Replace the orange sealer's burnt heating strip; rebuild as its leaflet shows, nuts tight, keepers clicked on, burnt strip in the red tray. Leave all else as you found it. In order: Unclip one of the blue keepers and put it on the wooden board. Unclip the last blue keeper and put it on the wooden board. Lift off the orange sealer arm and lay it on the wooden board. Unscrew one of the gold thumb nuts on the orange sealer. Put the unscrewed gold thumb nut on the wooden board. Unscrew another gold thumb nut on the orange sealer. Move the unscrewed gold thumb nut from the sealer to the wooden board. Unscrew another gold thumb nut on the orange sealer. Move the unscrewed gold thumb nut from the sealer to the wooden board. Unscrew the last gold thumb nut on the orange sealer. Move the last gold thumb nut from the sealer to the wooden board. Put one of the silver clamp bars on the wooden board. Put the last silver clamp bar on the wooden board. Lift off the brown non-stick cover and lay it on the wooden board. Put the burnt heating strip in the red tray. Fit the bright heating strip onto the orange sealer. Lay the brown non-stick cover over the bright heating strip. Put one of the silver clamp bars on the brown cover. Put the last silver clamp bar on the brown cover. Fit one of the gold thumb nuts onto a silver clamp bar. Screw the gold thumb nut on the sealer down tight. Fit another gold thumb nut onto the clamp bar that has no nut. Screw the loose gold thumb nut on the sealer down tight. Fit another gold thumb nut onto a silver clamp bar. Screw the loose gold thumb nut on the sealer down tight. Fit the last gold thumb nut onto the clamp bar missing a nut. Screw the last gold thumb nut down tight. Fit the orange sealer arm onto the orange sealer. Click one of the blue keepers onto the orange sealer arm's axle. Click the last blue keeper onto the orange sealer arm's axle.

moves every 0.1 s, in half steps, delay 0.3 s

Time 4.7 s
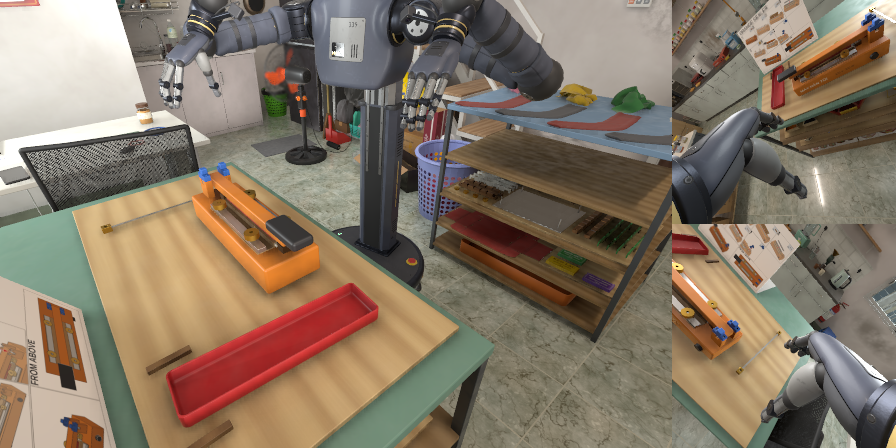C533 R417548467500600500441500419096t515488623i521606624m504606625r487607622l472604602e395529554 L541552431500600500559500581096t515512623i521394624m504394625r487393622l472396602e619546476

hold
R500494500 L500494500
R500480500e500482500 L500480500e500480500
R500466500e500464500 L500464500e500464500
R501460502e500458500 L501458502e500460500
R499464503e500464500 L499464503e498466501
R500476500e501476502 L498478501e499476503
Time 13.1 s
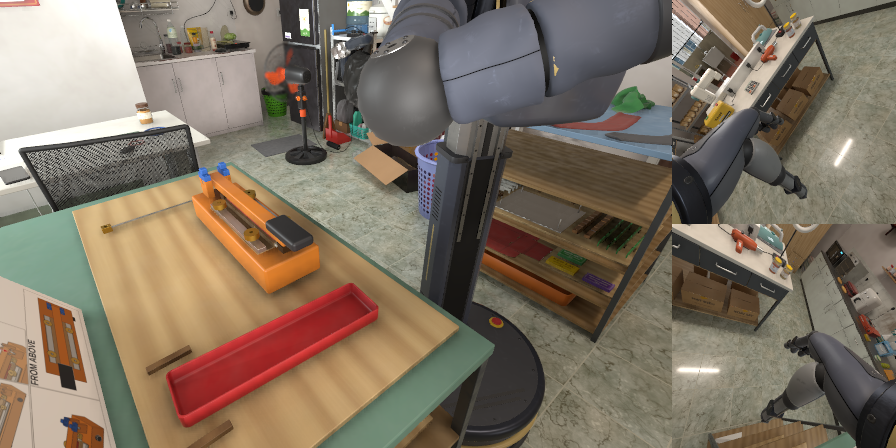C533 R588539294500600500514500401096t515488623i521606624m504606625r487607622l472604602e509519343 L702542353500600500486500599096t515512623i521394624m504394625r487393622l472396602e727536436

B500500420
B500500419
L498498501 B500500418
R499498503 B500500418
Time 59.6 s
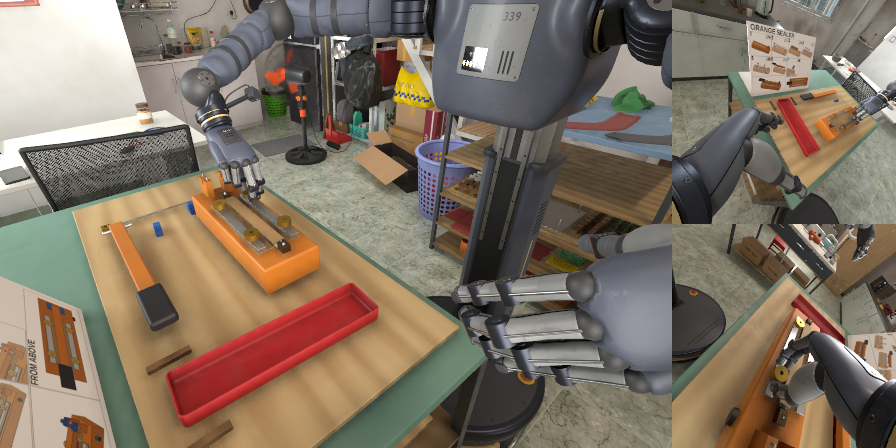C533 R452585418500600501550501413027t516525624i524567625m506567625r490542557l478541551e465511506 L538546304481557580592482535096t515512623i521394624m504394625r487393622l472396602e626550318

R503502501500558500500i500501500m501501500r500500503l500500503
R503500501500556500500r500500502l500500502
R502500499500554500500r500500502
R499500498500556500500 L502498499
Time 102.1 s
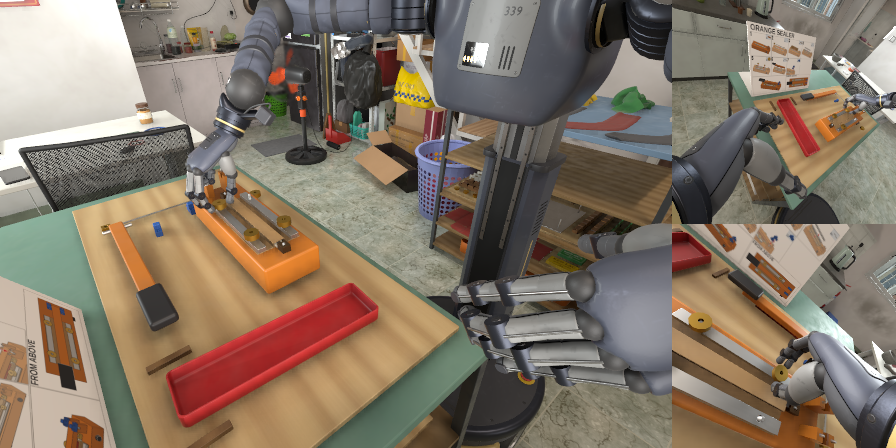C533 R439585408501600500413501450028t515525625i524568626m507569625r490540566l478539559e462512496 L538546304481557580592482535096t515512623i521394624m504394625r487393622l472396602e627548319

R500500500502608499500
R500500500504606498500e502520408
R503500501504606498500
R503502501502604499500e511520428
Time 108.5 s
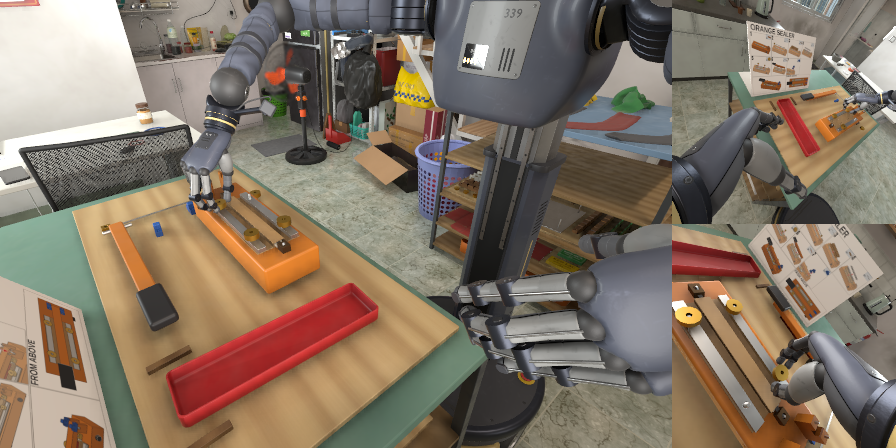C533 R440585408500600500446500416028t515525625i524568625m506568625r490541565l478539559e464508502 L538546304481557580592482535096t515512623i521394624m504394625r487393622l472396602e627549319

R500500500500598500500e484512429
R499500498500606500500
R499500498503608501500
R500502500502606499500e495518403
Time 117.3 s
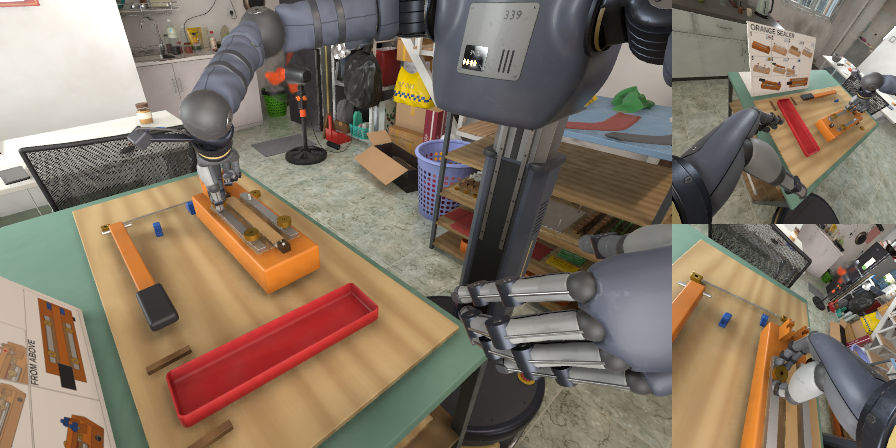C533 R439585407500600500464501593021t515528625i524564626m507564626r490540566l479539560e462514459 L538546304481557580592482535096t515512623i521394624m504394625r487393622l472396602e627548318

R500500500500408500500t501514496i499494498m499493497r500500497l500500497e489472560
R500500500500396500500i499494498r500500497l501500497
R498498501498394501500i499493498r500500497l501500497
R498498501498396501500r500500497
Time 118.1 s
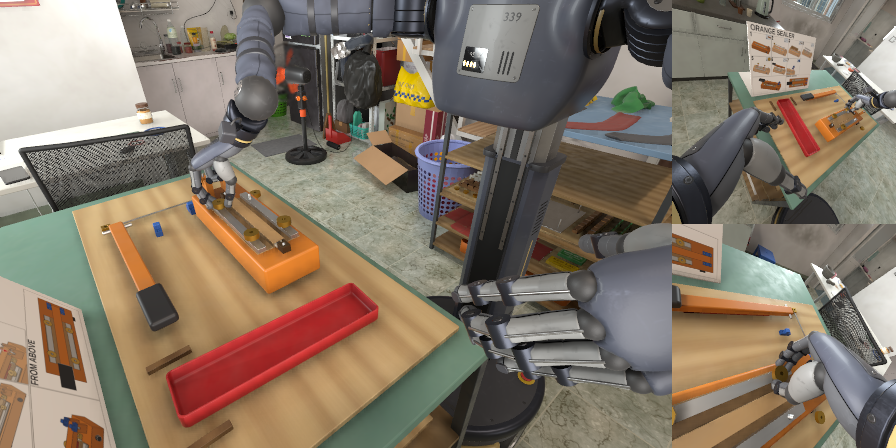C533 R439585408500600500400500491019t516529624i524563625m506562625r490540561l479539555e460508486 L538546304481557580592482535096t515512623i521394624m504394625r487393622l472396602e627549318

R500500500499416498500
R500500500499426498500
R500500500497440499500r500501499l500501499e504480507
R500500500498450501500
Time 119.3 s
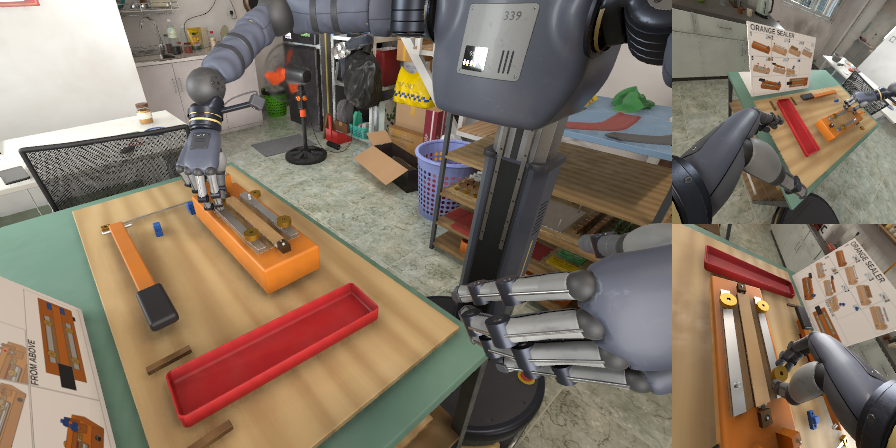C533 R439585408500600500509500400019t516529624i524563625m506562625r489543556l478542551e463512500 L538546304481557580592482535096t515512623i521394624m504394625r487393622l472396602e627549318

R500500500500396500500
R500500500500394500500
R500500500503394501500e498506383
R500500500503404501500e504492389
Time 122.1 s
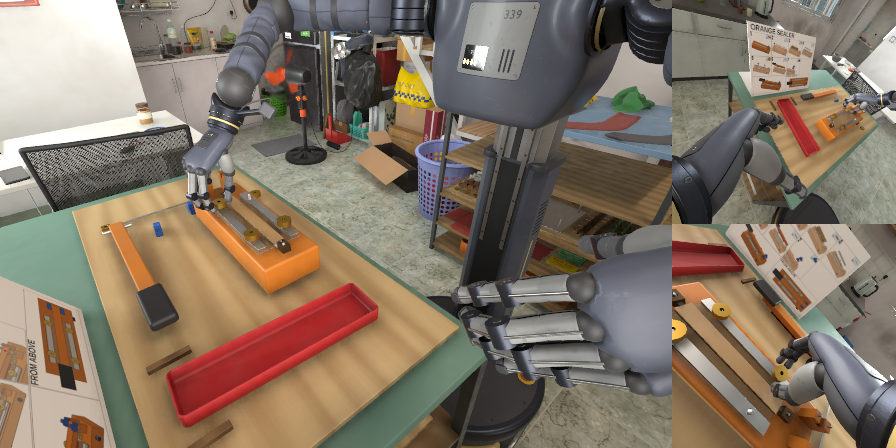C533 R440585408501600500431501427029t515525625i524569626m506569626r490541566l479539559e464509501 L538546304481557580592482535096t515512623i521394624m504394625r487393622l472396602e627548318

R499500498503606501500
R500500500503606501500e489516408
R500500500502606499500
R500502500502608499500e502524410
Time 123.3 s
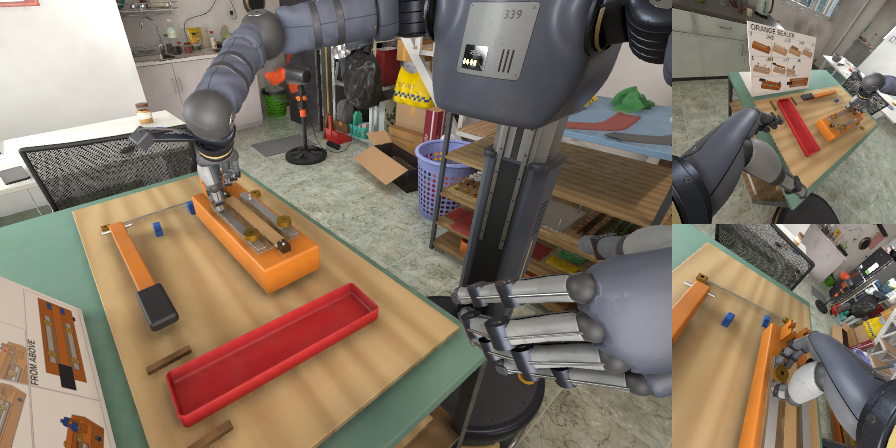C533 R439585407500600500466500594029t515524625i524569626m506569626r490540566l479539559e462516459 L538546304481557580592482535096t515512623i521394624m504394625r487393622l472396602e627548318

Rt500502500i499497500m500498500
Rt500506500i499493500m500494500e499488494
R500498500t500506500
R500496500500498500500t500506500i500493500m500494500
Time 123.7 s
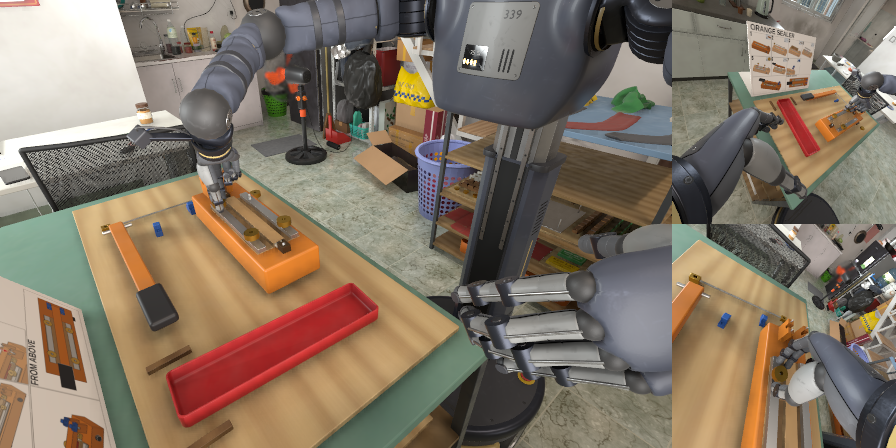C533 R439585408500600500466500594028t515525625i524568626m506568626r490540566l479539559e462517459 L538546304481557580592482535096t515512623i521394624m504394625r487393622l472396602e627548318

R500498500500494500500t500503499i500497499m500498499e499486498
R500500500500480500500t500508498i499495498m500496498r500500499l500500499e497484504
R500500500500462500500t501513496i499494497m500494497r500500497l500500497
R500498500500434500500t501514496i499493498l501500497
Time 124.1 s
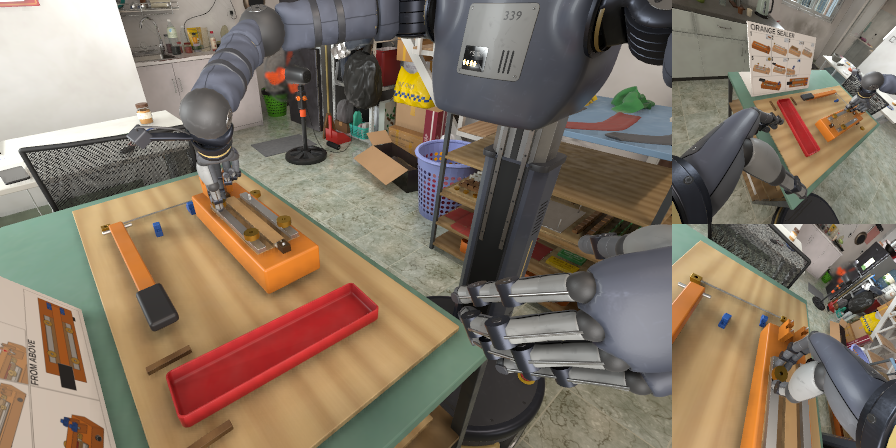C533 R439584408500600500464500593020t515528625i524563626m506564626r490540566l479539559e462514459 L538546304481557580592482535096t515512623i521394624m504394625r487393622l472396602e627549318

R498498501500408500500m500494497r500500497e490470558
R499498503500396500500r500500497l501501498
R501498502498394501500l500500498
R498498501498394501500r500500497l500500498
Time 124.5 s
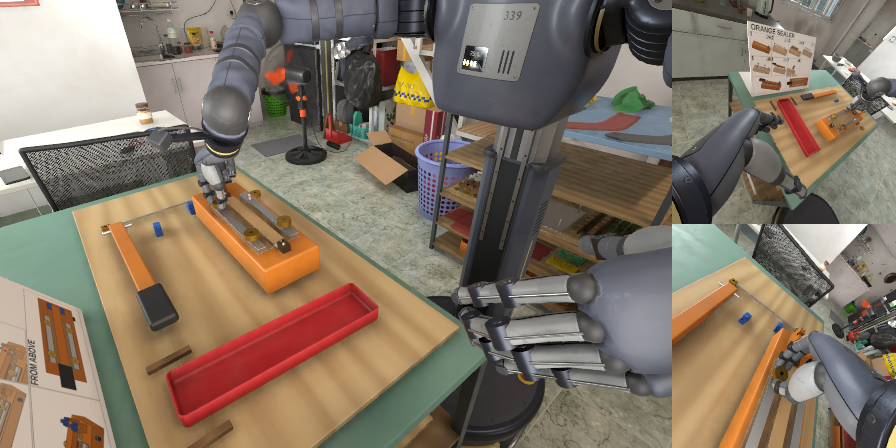C533 R439584407500600500425500566018t515529625i524562626m506564625r490540563l479539556e460509466 L538546304481557580592482535096t515512623i521394624m504394625r487393622l472396602e627549318

R498498501500396500500t500513496l500500498
R498498501500396500500r500501497l500501498
R498498501498396501500e515488583
R498498501497406499500
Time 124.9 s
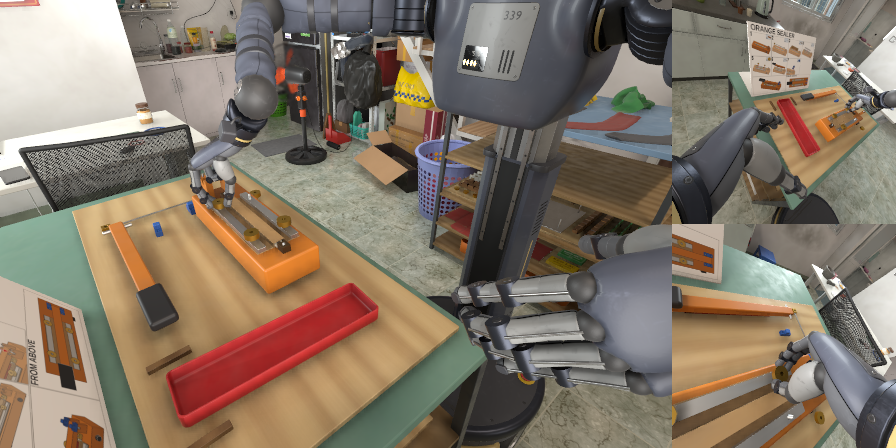C533 R439584407500600500400500490018t516529625i524562626m506563625r490540560l479540554e460506485 L538546304481557580592482535096t515512623i521394624m504394625r487393622l472396602e627549318

R498500501499416498500r500501498l500501498
R498500501497426499500e508482523
R498498501497440499500
R498498501500450500500m500494498r500502499
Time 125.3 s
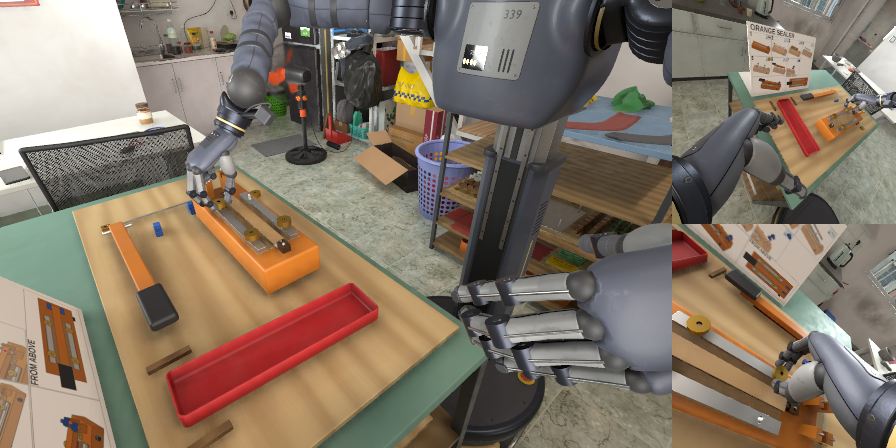C533 R440585408500600501432501426018t516529624i524562626m506564625r490541557l478541552e463504499 L538546304481557580592482535096t515512623i521394624m504394625r487393622l472396602e627548318

R497500499500452500500
R497498499498452501500e499522503
R497498499498448501500e499548512
R498500501500444500500e501556502
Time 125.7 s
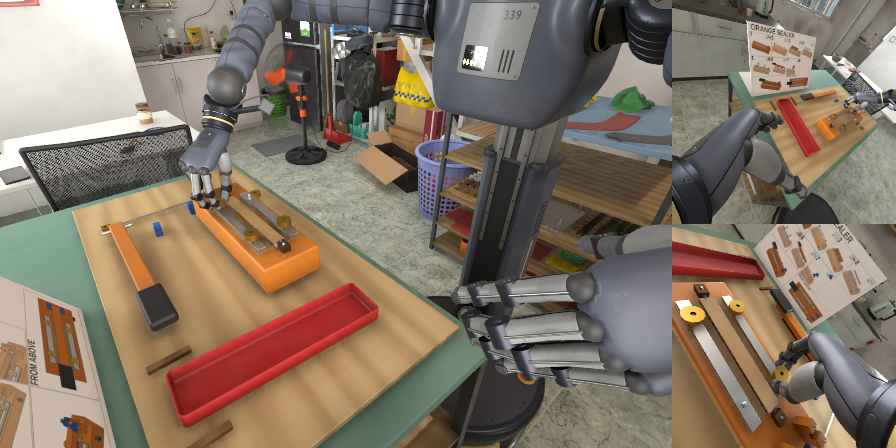C533 R440585408500600500468501405018t516529624i524562626m506563625r490543556l478542551e463500500 L538546304481557580592482535096t515512623i521394624m504394625r487393622l472396602e627548318

R498500501500442500500e500552496
R497500499500438500500e498552483
R497500499500420500500
R498500501500404500500
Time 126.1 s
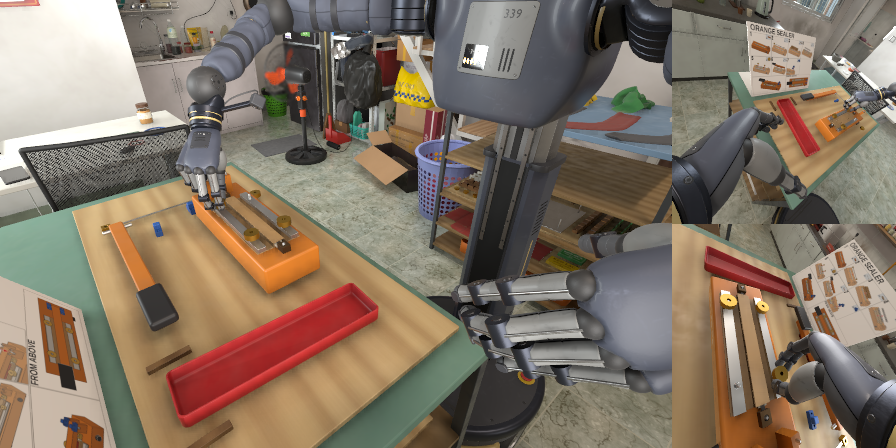C533 R439584408500600500509500400018t516529624i524562626m507563625r490543556l478542551e463511500 L538546304481557580592482535096t515512623i521394624m504394625r487393622l472396602e627549318

R497500499500396500500
R499500498502394499500
R499500498502394499500e498504383
R500500500502404499500
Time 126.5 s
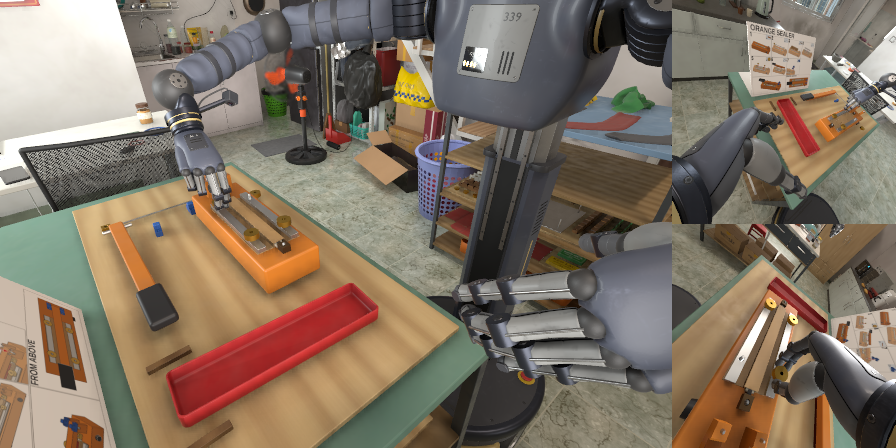C533 R439584408500600499570500429018t516529624i524562626m507564625r490543556l478542551e461519487 L538546304481557580592482535096t515512623i521394624m504394625r487393622l472396602e627549318

R500498500503442501500e505492434
hold
hold
R500500500t499513497
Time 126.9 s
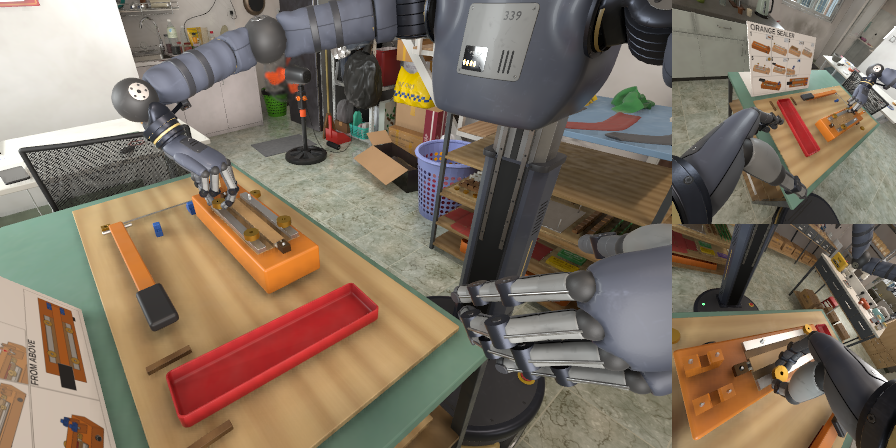C533 R439584408501600499599499485018t516529624i524562626m507564625r490543556l478542550e461519467 L538546304481557580592482535096t515512623i521394624m504394625r487393622l472396602e627548318

hold
hold
hold
R500498500
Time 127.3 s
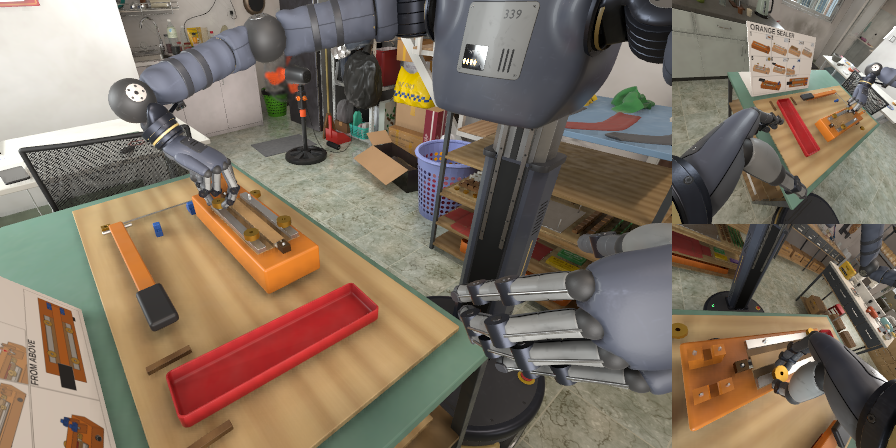C533 R439584408500600500599500486018t515529624i524562626m507564625r490543556l478542550e461519466 L538546304481557580592482535096t515512623i521394624m504394625r487393622l472396602e627548318

R500494500
R499490498
R500490500
R500488500
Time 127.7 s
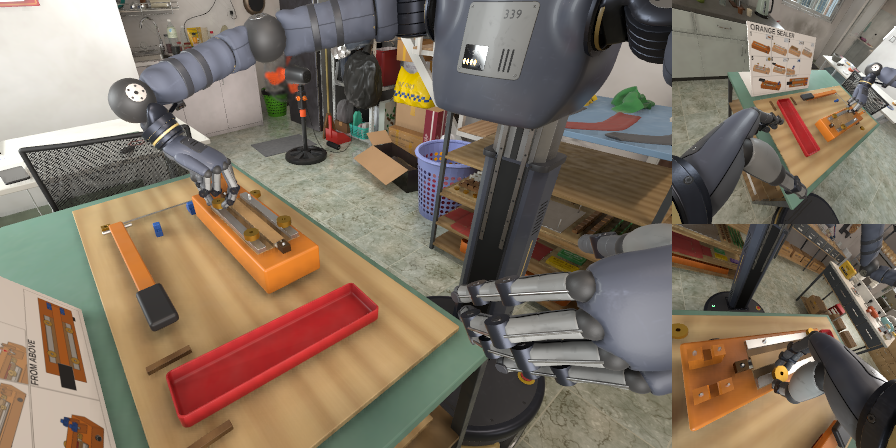C533 R439584408500600500599500486018t515530625i524562626m507564625r490543556l478542551e461519466 L538546304481557580592482535096t515512623i521394624m504394625r487393622l472396602e627548318

R500490500
R500494500500498500500
R501496502
R501498502500500500500
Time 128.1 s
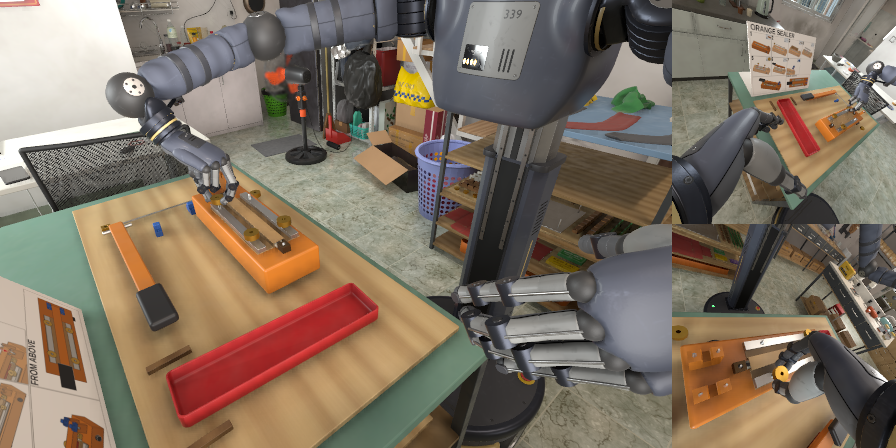C533 R439581407500600500599500486018t514530625i524562626m507564625r490543556l478542550e461518467 L538546304481557580592482535096t515512623i521394624m504394625r487393622l472396602e627548318

hold
hold
hold
R497494499
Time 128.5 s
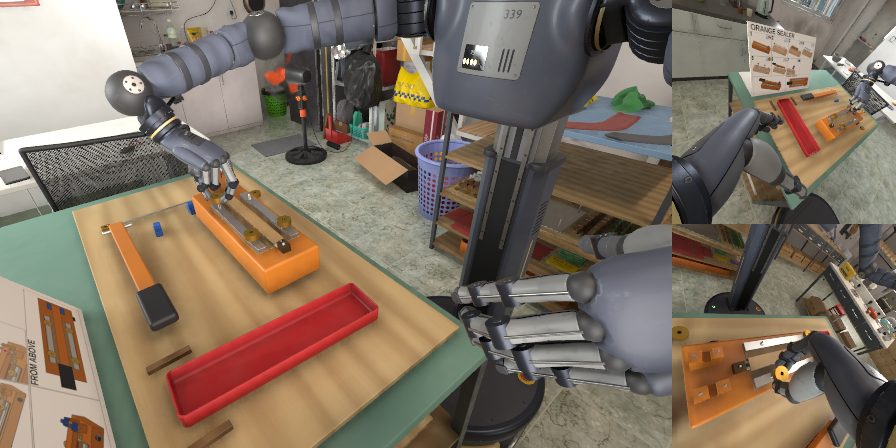C533 R439581408500600500599500487018t514530625i524562626m507564625r490543556l478542551e461517467 L538546304481557580592482535096t515512623i521394624m504394625r487393622l472396602e627548318

R495488498500504500500t502513496
R487486498500526500500
R478490498500550500500
R468496499500568500500e498496547
R460500497500580500500e501494556
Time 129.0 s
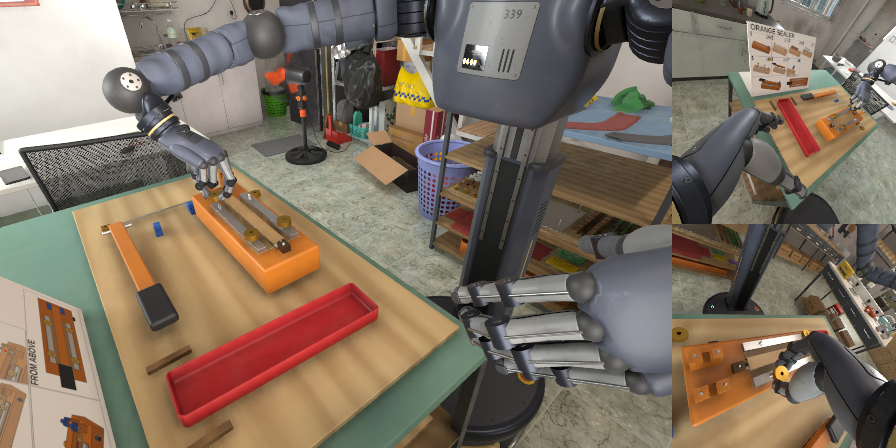C533 R438579407500600500598500478018t515530624i524562626m507564625r490543556l478542551e461517468 L538546304481557580592482535096t515512623i521394624m504394625r487393622l472396602e627548318

R458500498500586500500e500494564
R460502497498588501500e498494564
R454510495498588501500
R450524495498588501500
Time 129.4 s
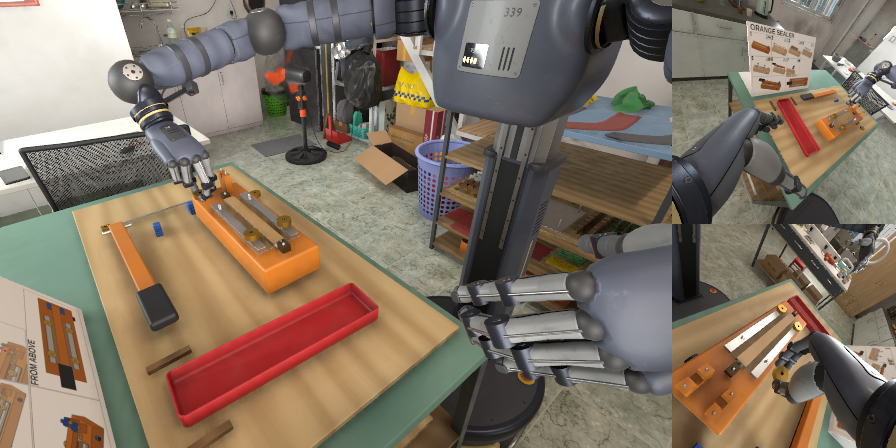C533 R430579407500600501570500428018t515530624i524562626m507564625r490543556l478542550e460516479 L538546304481557580592482535096t515512623i521394624m504394625r487393622l472396602e627548319

R452554496498584501500
R460576497498580501500e504508516
R469578497500566500500
R478566496499550503500
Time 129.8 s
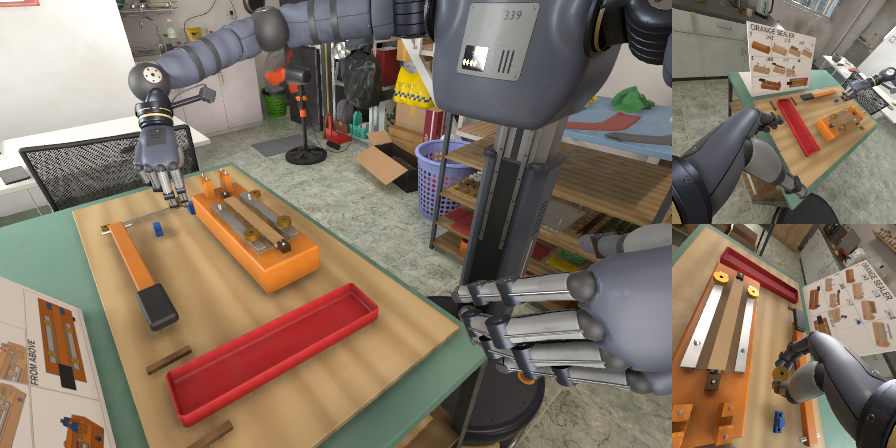C533 R419585406501600500511500401018t515530624i524562626m507564625r490543556l478542550e461517488 L538546304481557580592482535096t515512623i521394624m504394625r487393622l472396602e627549318

R487552498499530503500
R496534500501512502500
R498520501
R500512500
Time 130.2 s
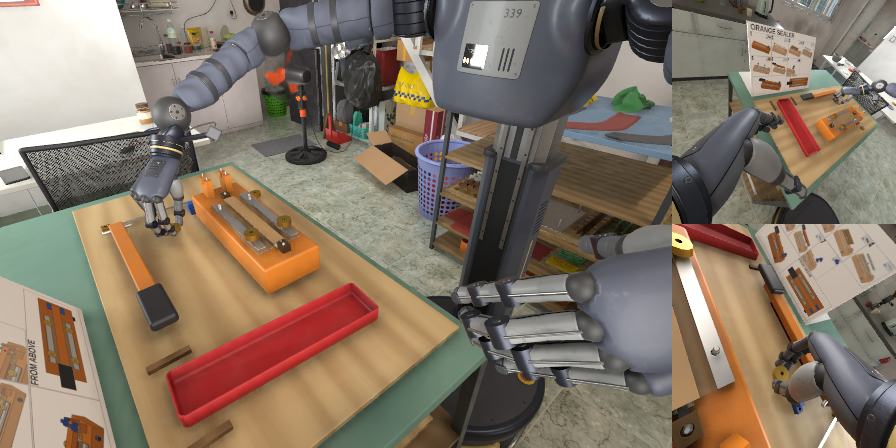C533 R414600405501600499472500404018t515530624i524562626m507564625r490543556l478542550e461519487 L538546304481557580592482535096t515512623i521394624m504394625r487393622l472396602e627548319

hold
hold
hold
Rt501507499i499497499m500497499
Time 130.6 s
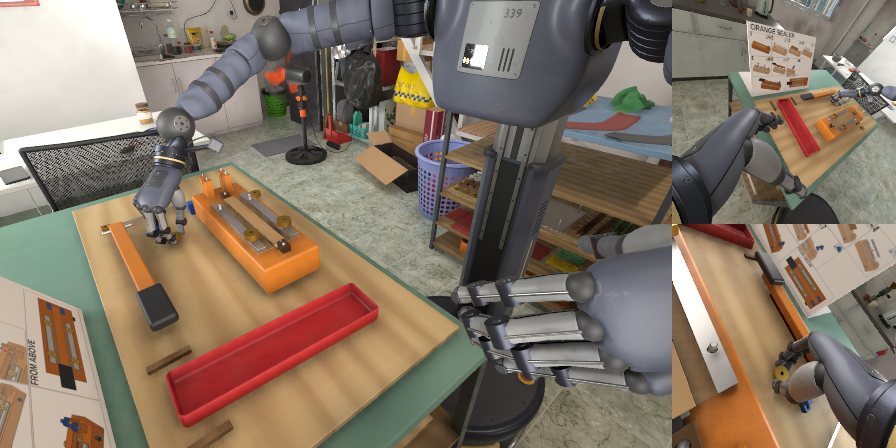C533 R414603405500600500471500404018t515530624i524562626m507564625r490543556l478542550e461521486 L538546304481557580592482535096t515512623i521394624m504394625r487393622l472396602e627548319

Rt500499500i500499500m500499500
Rt500499500i500502500m500502500
Rt500498500i500503500m500503500
Rt500497500i500504500m500504500
Rt500495500i500507500m500505500r500499502l500499501
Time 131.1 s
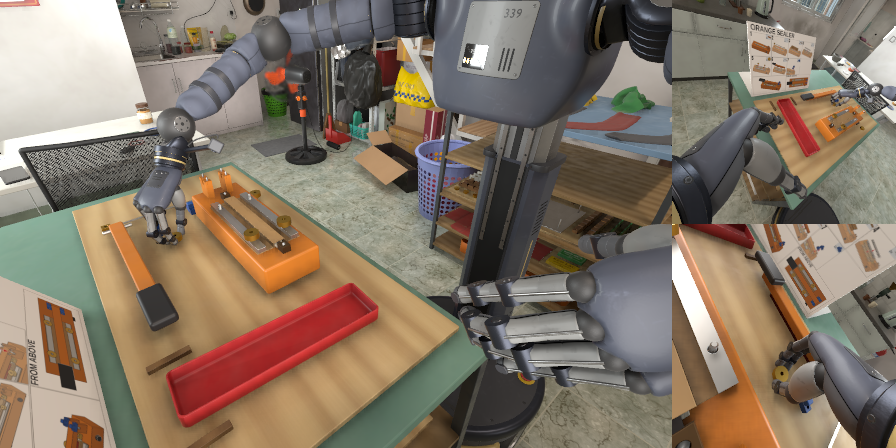C533 R414603405500600500471500404020t515528625i524563626m507564626r490543556l478542550e461521486 L538546304481557580592482535096t515512623i521394624m504394625r487393622l472396602e627548319

Rt500497500r500496504l501498505
Rr500499505l500499504
Ri500501500r500499503l501498504
Rr500501504l501499504
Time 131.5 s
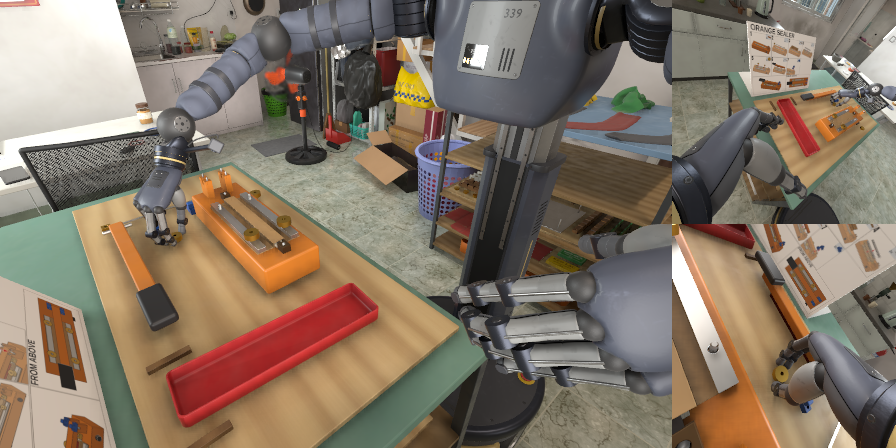C533 R414603405500600500471500404030t515524625i524569626m507570626r490542557l478541551e461521486 L538546304481557580592482535096t515512623i521394624m504394625r487393622l472396602e627548319

Rl501499504
Rr500501503
R500498500r500500502
R500492500
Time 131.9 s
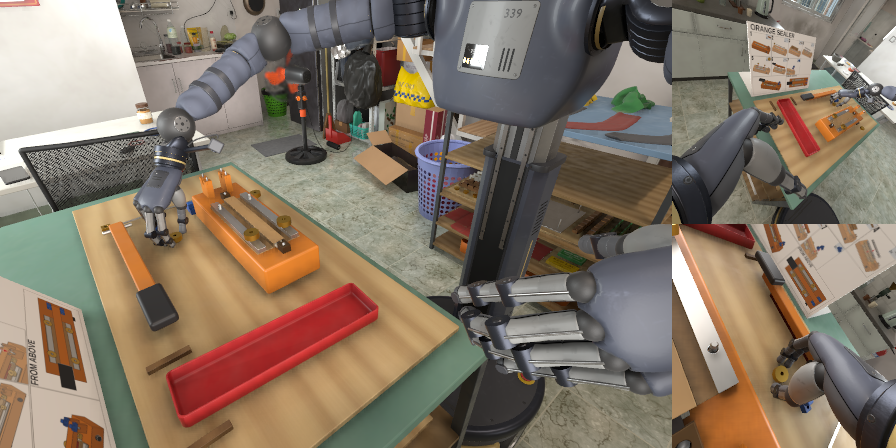C533 R414603405500600500471500404032t515523625i524571626m507571626r490541562l479539557e461521486 L538546304481557580592482535096t515512623i521394624m504394625r487393622l472396602e627548319

R504478498500504500500l500500501
R509462495500512500500r500499501
R516456491500522500500
R524462489500532500500e496436500 Le502500499
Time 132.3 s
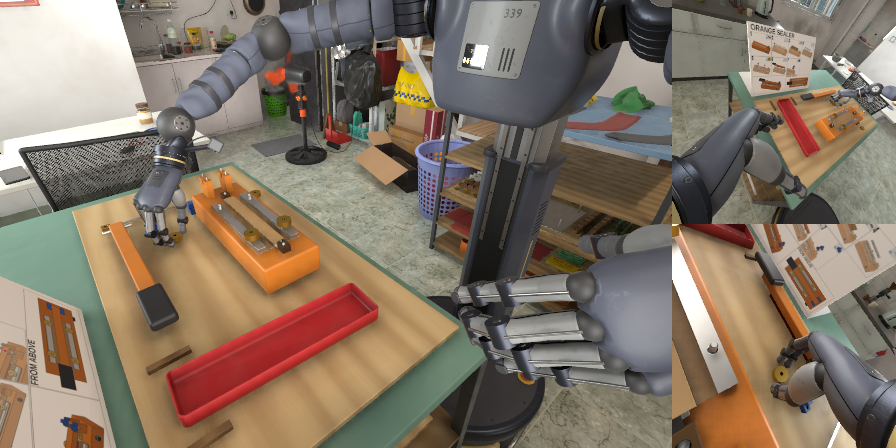C533 R414601405500600500470500405032t515523625i524571626m507571626r490541565l479539559e461519487 L538546304481557580592482535096t515512623i521394624m504394625r487393622l472396602e627548319

R529470487500536500500e499444498
R529472487499536498500e500468504
R531472486501540497500e500496509
R535468481502552499500e500514504 Le500500500
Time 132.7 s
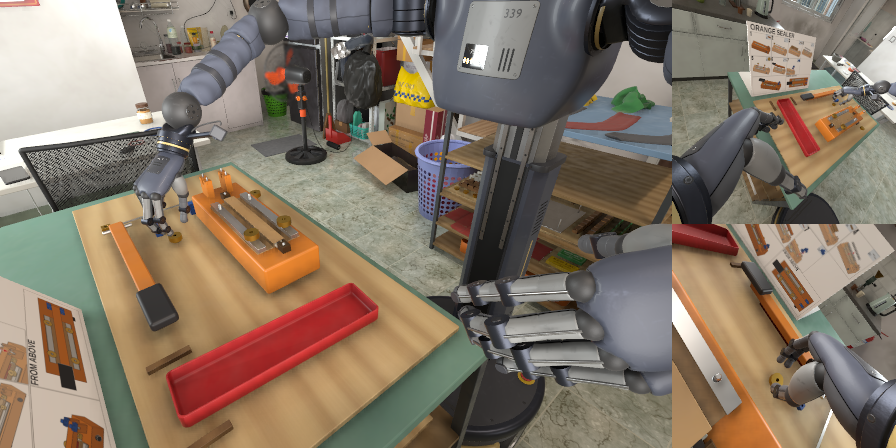C533 R418593403500600500453500412032t515523625i524571626m507571626r490540566l479539560e460507488 L538546304481557580592482535096t515512623i521394624m504394625r487393622l472396602e627548318

R539466479500560500500e500516491 Le499500498
R547466473498568501500e497508465
R557474467500578500500e494500435 Le496506502
R565482465502582499500e495498412
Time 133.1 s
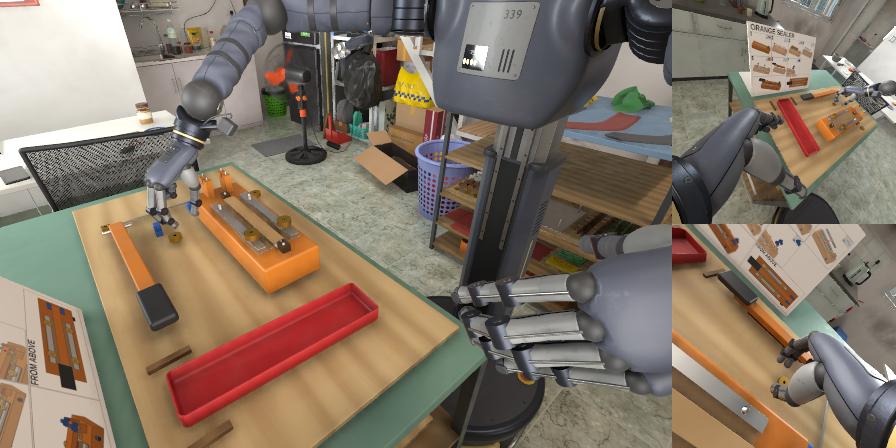C533 R425586399501600500425501433032t515523625i524571626m507571626r490540566l479539560e461508488 L538546304481557580592482535096t515512623i521394624m504394625r487393622l472396602e627548318

R563486466503584501500
R563488466502584499500
R564492468502584499500e517504388
R564494468502584499500e526504384
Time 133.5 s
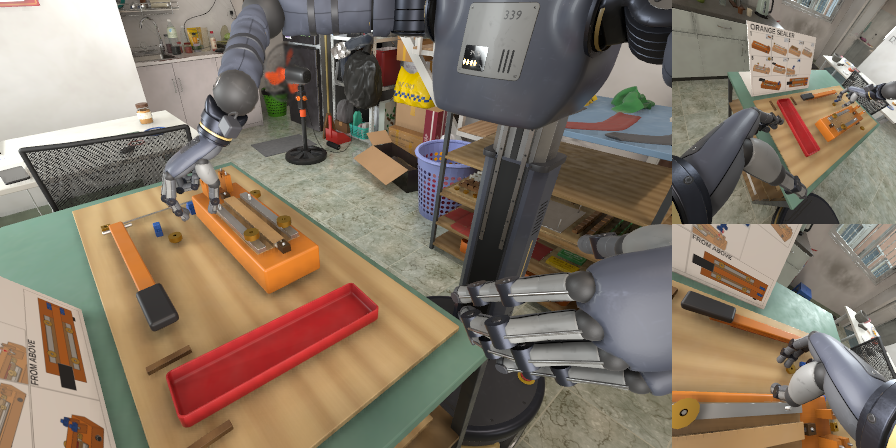C533 R438581392500600499401500486032t515523625i524571626m507571626r490540566l479539560e460509471 L538546304481557580592482535096t515512623i521394624m504394625r487393622l472396602e626549318

R564494468502582499500e532512392
R559496470503574496500e534498411
R548496474503564496500e534476420
R534498484502546499500e527476445
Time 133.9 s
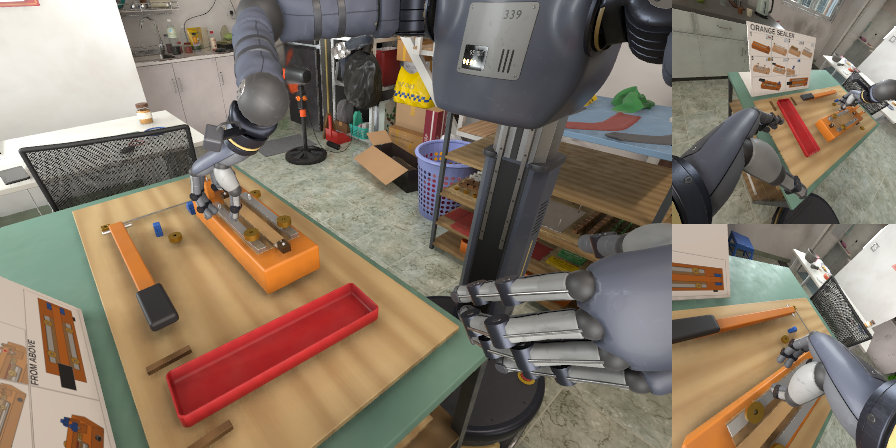C533 R451579385499600499412500548032t515523625i524571626m507571626r490540566l479539560e465511448 L538546304481557580592482535096t515512623i521394624m504394625r487393622l472396602e626549318

R520498491500526500500
R509498495499512498500
hold
hold
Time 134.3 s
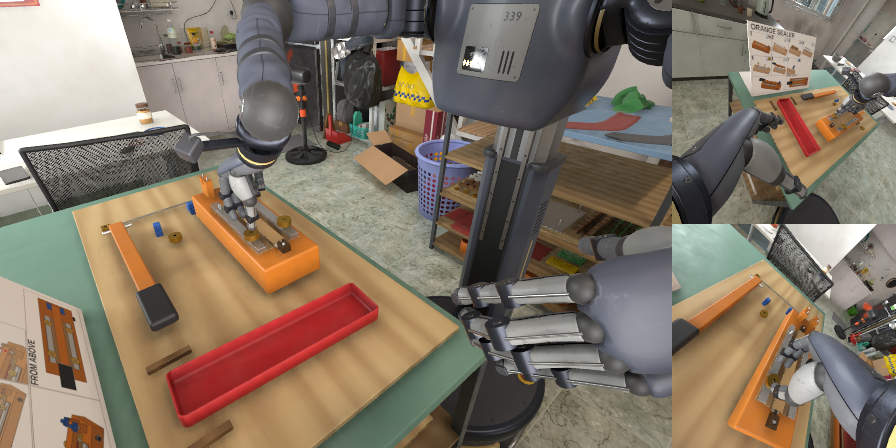C533 R461578380499600500439500579032t515523625i524571626m507571626r490540566l479539560e470507436 L538546304481557580592482535096t515512623i521394624m504394625r487393622l472396602e627549319

hold
hold
hold
hold
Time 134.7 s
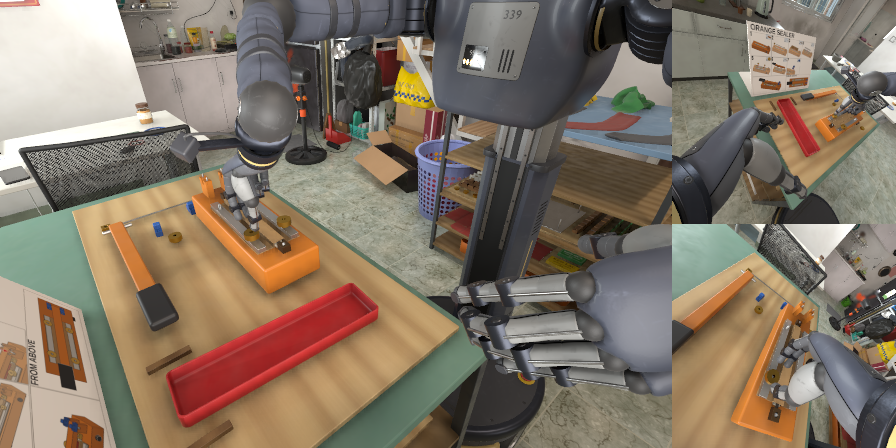C533 R461578380500600500442500581032t515523625i524571626m507571626r490540566l479539560e470508435 L538546304481557580592482535096t515512623i521394624m504394625r487393622l472396602e627549319

R498504501i500499500m500499500
R501508502
R501516502
R501522502
R500524500
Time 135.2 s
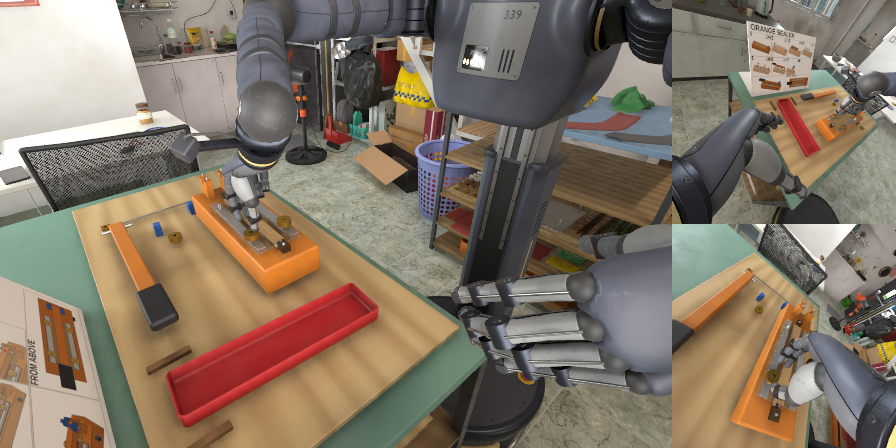C533 R461579380500600500442500581032t515523625i524570626m507570626r490540566l479539560e470508435 L538546304481557580592482535096t515512623i521394624m504394625r487393622l472396602e627549319

R500522500
R500516500
R501510502
hold
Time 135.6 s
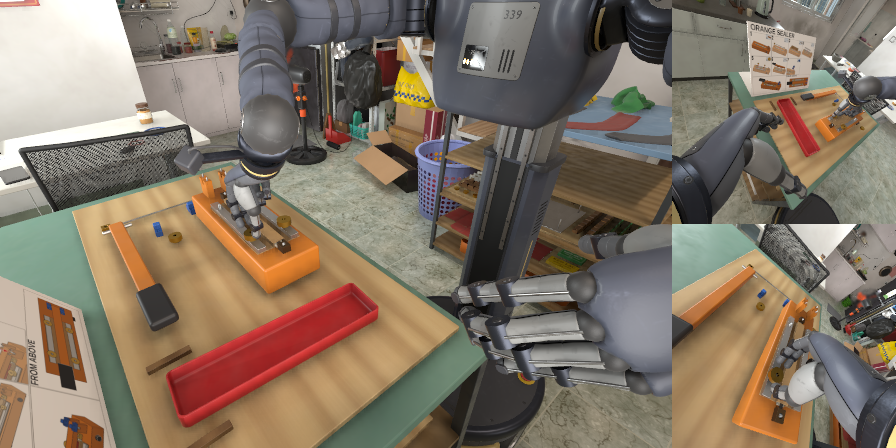C533 R461583380500600500442500581031t515523625i524570626m507570626r490540566l479539560e471511435 L538546304481557580592482535096t515512623i521394624m504394625r487393622l472396602e627549319

R500500500
hold
hold
Rt500505500i500494500m500495500
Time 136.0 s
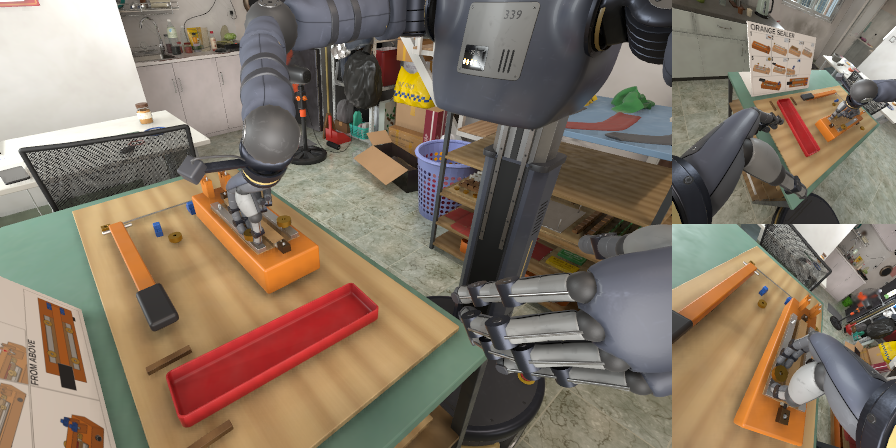C533 R461585380500600500442500581031t515523625i524570626m507570626r490540566l479539560e471512435 L538546304481557580592482535096t515512623i521394624m504394625r487393622l472396602e627549319

Rt500506500
R500500500501498502500t500506500i500493500m500494500
R500500500501492502500t500503500i500493500m500494500
R501500502500480500500t500501499i500497499m500499499
R501500502499464498500t501506498i499496498m500498498l500501499
R500500500500434500500t501512497i499495498m499496498r500500497l500500498e482470530
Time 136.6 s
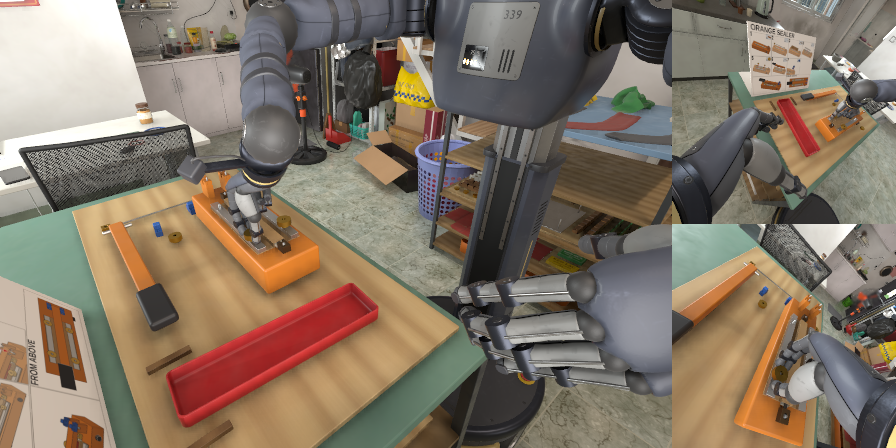C533 R461585380499600500441500580021t515528625i524564626m507565626r490540566l479539560e471512435 L538546304481557580592482535096t515512623i521394624m504394625r487393622l472396602e627549319

R500500500500406500500t500515496i498493498m499494498l501500497
R500498500500396500500r500500497l501500497
R498500501500396500500r500500497e474468569
R498500501500396500500i499492498l501500497
